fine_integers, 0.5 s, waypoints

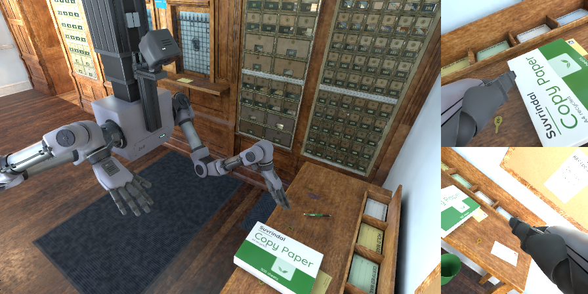R 321 -315 304, 0 0 -100, 100 0 0, 30, tips 60 101 76, 30 140 101, 5 153 102, -20 144 99, -44 120 88. L 591 150 68, -21 -26 -94, -97 -7 23, 28, tips 55 -104 75, 30 -141 101, 5 -154 102, -20 -142 101, -44 -120 89. Base. Camera 858 -601 849, -47 69 -55, 82 57 1
32134,-31475,30449,22220,22208,3,3029,5982,10103,7625,2983,13967,10149,500,15296,10238,-1998,14366,9879,-4389,12044,8765,59064,14951,6840,20791,-18842,310,2845,5504,-10364,7476,2994,-14055,10052,500,-15363,10203,-1975,-14176,10140,-4371,-11964,8856,0,0,0

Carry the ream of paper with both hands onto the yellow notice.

37207,-31832,32046,23623,21601,2956,2806,5721,10375,7444,3045,14234,9792,500,15315,10226,-1960,14422,9718,-4407,12186,8557,59063,14950,6841,20791,-18842,311,2885,5514,-10362,7473,3010,-14243,9755,500,-15324,10200,-1976,-14481,9734,-4433,-12201,8536,-5,7,0
